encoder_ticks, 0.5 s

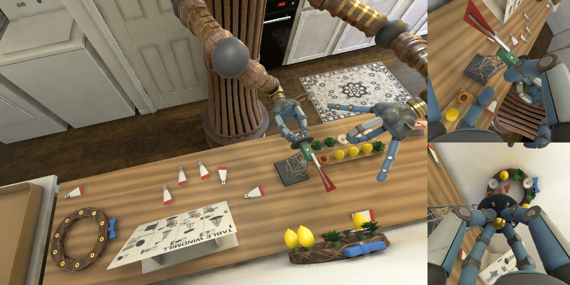R joints -7 101 -141 120 11 -113 -150, 667 84 1038, 100 6 -1, 6 -90 43, 20, tips 0 -19 179, 19 0 179, 0 20 179, -20 0 178. L joints 53 71 -69 86 111 -81 124, 760 202 1112, 4 -76 -64, 4 -64 77, 30, tips 0 24 163, 146 0 158, 0 -25 163, -146 0 157. Torso joints 333. Base. Camera 989 -268 1754, -47 2 -88, 20 98 -9
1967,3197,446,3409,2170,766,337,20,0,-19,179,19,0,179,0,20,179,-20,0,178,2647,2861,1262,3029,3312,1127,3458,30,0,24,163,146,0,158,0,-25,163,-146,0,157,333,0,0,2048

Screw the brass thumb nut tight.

1964,3200,443,3411,2176,767,329,22,0,-20,179,21,0,179,0,21,179,-21,0,178,2647,2861,1262,3030,3312,1127,3458,30,0,24,162,145,0,158,0,-25,162,-146,0,158,333,0,0,2048
